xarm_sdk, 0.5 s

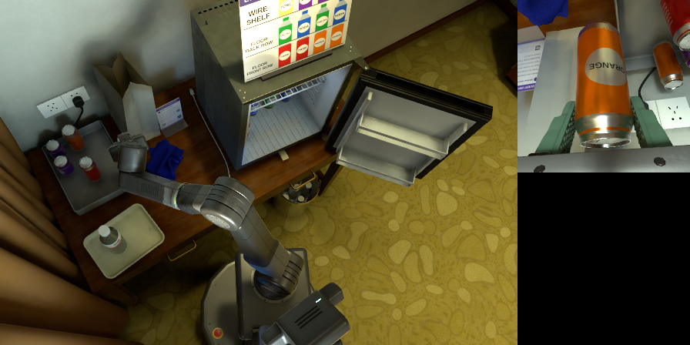R 488 483 1029, 58 25 -77, -40 92 0, 52. Base. Camera -166 204 2343, 38 -10 -92, -6 -99 9
arm.set_servo_cartesian([488.3, 482.9, 1029.3, 179.8, 39.5, -156.8])
arm.set_gripper_position(403)
base.move(0.0, 0.0, 0.0)

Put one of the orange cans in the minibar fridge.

arm.set_servo_cartesian([446.2, 337.1, 1034.7, 180.2, 38.6, -142.7])
arm.set_gripper_position(358)
